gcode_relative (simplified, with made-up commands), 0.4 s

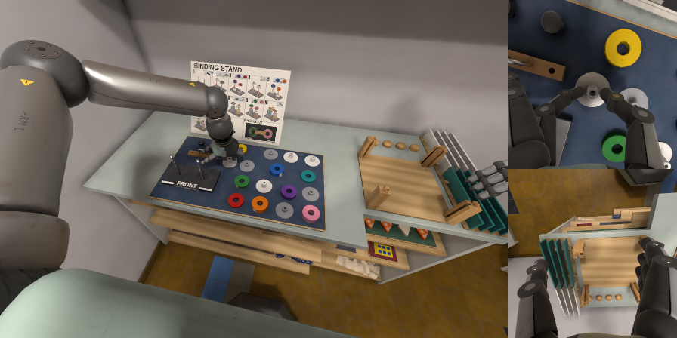R 473 -504 240, 0 0 -100, 0 100 0, 126, tips 0 -75 145, 23 74 147, 0 74 147, -23 74 147. L 622 216 39, 33 7 -94, 21 -98 0, 21, tips 0 20 145, 23 -100 132, 0 -19 147, -23 -99 132. Base. Head 12 50. Camera 131 14 596, 63 13 -77, 20 -98 0

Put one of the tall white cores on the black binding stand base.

T1 G91 G1 X-0.2 Y-0.3 Z-0.1
T2 G91 G1 X0.0 Y0.1 Z-3.7 A0.0 B0.0 C0.0 S0.0
T2 M100 (thumb) 0.0 -4.8 -0.9
T2 M100 (middle) 0.0 5.4 -0.8
